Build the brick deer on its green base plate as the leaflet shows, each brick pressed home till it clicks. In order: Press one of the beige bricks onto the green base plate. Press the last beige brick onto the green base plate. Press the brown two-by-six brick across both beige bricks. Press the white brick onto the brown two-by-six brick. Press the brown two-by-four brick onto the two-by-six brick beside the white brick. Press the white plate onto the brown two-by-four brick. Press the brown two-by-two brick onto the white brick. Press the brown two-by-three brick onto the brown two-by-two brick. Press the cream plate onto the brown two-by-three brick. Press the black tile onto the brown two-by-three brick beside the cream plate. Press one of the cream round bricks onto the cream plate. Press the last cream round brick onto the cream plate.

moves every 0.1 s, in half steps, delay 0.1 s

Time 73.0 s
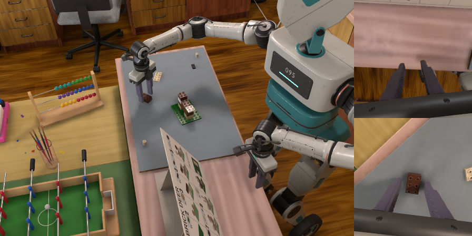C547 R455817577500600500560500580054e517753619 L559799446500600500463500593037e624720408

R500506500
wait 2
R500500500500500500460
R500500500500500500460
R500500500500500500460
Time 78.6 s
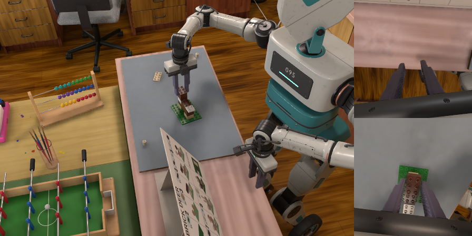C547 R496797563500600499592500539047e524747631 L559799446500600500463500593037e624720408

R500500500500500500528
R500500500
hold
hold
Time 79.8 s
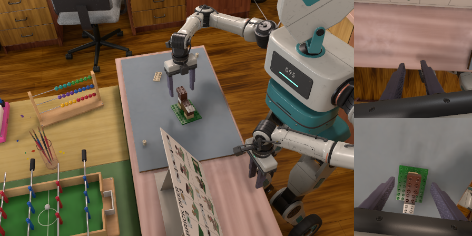C547 R496796563500600500592500539086e524746631 L559799446500600500463500593037e624720408

R474496550500474500500
R466510563500468500500
R463518567500464500500
R463522567500464500500
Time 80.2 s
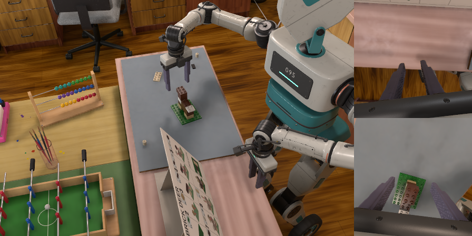C547 R491794573501600499584500555086e528744636 L559799446500600500463500593037e624720408

R463524567500464502500
R463524567502464502500
R465524567502464502500
R465524567500464500500
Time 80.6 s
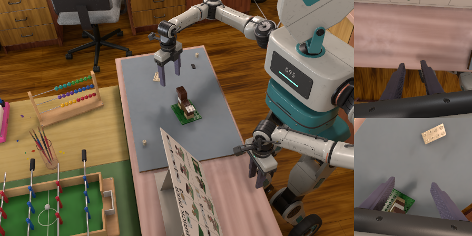C547 R483799588500600500566500575086e534743642 L559799446500600500463500593037e624720408

R463524567500464500500
R463524565500464502500
R465526565502464502500
R468526560502466502500
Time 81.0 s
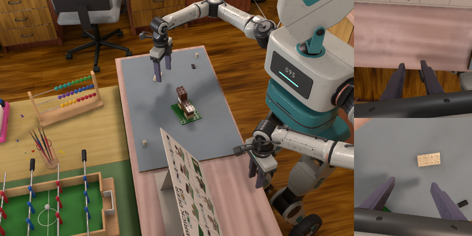C547 R475804602501600499543500590086e537742644 L559799446500600500463500593037e624720408

R472526552500472502500
R479524538500480502500
R486522523500486500500
R493514511
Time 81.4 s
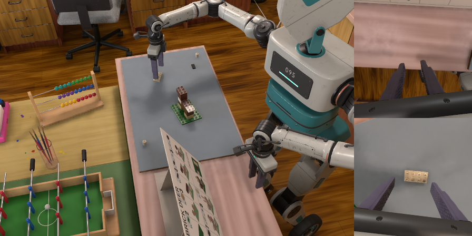C547 R469810614500600499523501597086e537742645 L559799446500600500463500593037e624720408

hold
R500500500502500502500
hold
hold
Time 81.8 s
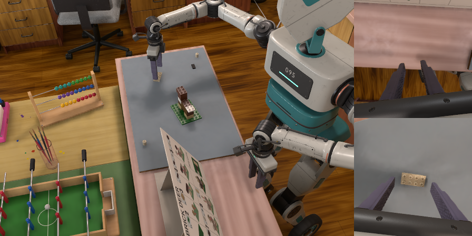C547 R468812615500600500520500598086e537742644 L559799446500600500463500593037e624720408

R500512500
R498524500
R498530500
R498528500
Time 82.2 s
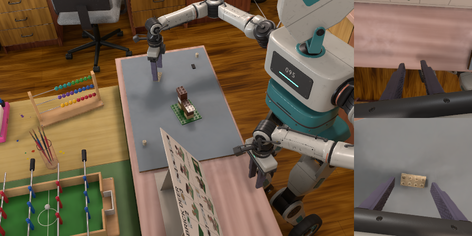C547 R468814615500600500520500598086e537743644 L559799446500600500463500593037e624720408

R500520500
R500512500
R500506500
hold
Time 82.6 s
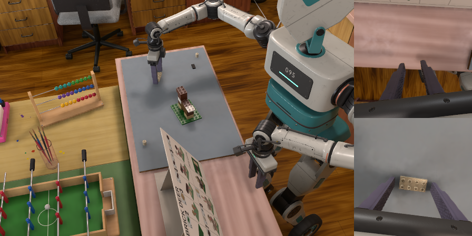C547 R468819615500600500520500598086e537744644 L559799446500600500463500593037e624720408

hold
hold
R500500500500498500460
R500500500500498500460
R500500500500500500460
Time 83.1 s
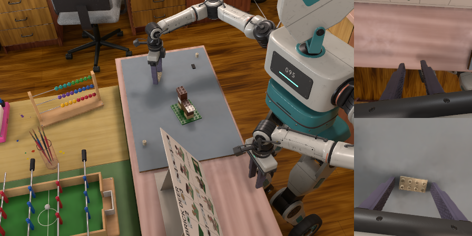C547 R468819615500600500519500598086e537744644 L559799446500600500463500593037e624720408

hold
R500500500500500500460
R500500500500500500490
R500500500500500500490
R500500500500500500490
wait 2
R500490498
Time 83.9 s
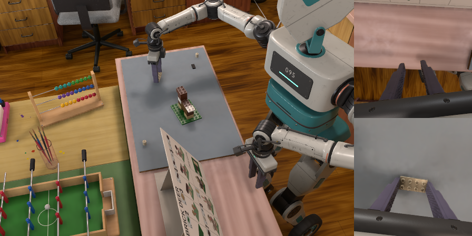C547 R468819615500600500519500598062e537744644 L559799446500600500463500593037e624720408

R502472496500502500500
R511452483500510500500
R523438460500522500500
R532438442500530500500
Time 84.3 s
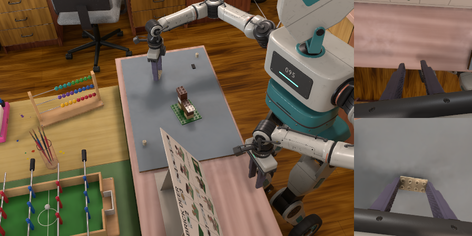C547 R468814613500600500522500598062e537743644 L559799446500600500463500593037e624720408

R537448433500534498500
R539456429498536498500
R539460427498538498500
R539462427498538498500
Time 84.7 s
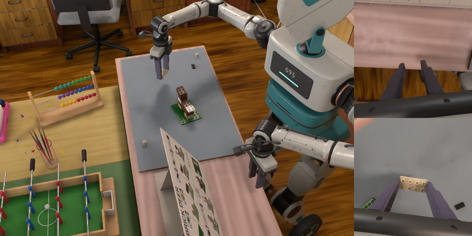C547 R476802599499600500546500589062e536742644 L559799446500600500463500593037e624720408

R541466429500538498500e477500484
R539464429500538500500
R539462427498538500500
R541466427498538498500
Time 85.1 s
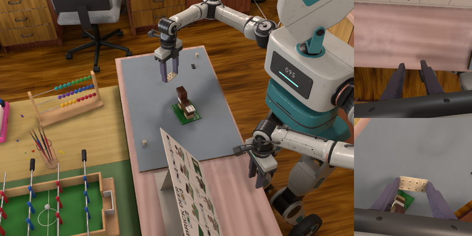C547 R485793584499600501569500572062e532742640 L559799446500600500463500593037e624720408

R541470429500538498500
R537480433500536498500
R534496437500534498500
R525512454498526500500
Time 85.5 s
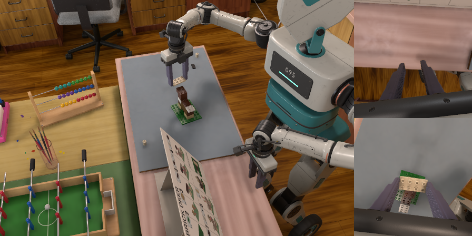C547 R494787568500600500587500550062e524744632 L559799446500600500463500593037e624720408

R512528477
R504528494500504500500
hold
R500504500
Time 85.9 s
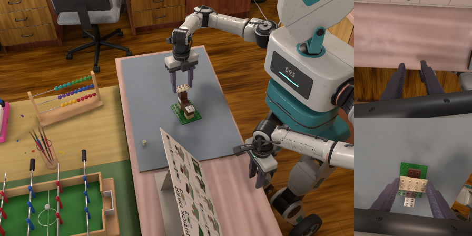C547 R497791562500600500592500539062e522746629 L559799446500600500463500593037e624720408

hold
R500500500
R500502500
R500508500500498498500
R500510500
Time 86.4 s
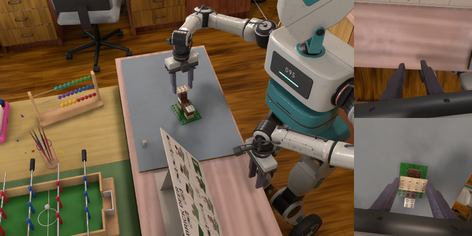C547 R497792561500600500592500539062e522746629 L559799446500600500463500593037e624720408

R502506498
R502502500
hold
R498502502
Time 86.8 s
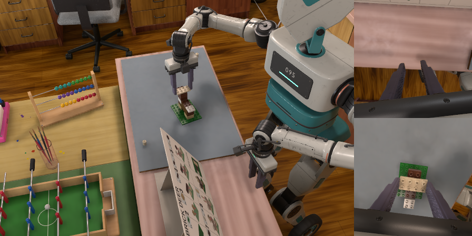C547 R497793561500600500592500540062e522746629 L559799446500600500463500593037e624720408

R498502500500500500500
R498504500
R500510500
R500518500
